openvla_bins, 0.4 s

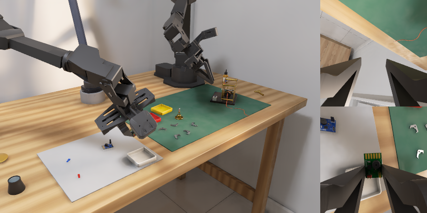R -68 67 712, 16 64 75, 79 -54 29, 19. L 171 -91 891, 65 75 10, 24 -32 92, 30. Camera 420, 1 -92 -40

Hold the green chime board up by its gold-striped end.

141 117 135 156 165 157 65 87 144 98 83 137 126 116
